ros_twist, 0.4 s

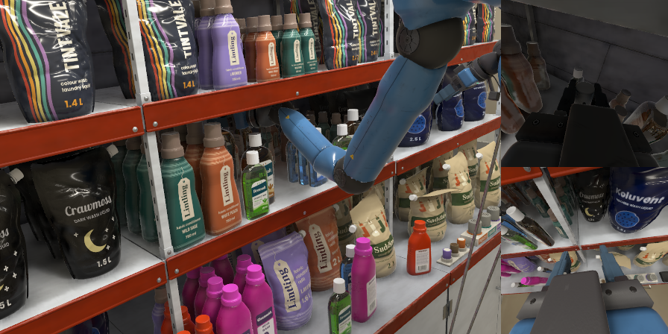R 547 -208 569, 72 35 -60, 44 -90 0, 57. L 721 482 557, 67 73 -14, 73 -68 0, 32. Base. Camera -627 782 810, 92 -27 -28, -31 -95 -8

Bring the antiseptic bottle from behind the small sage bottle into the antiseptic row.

right_twist: {linear: {x: 0.000, y: 0.000, z: 0.000}, angular: {x: 0.00, y: 0.00, z: 0.00}}
right_gripper: {position: 0.057}
left_twist: {linear: {x: -0.060, y: -0.165, z: 0.001}, angular: {x: 0.00, y: 0.00, z: -0.23}}
left_gripper: {position: 0.022}
cmd_vel: {linear: {x: 0.000, y: 0.000}, angular: {z: 0.000}}
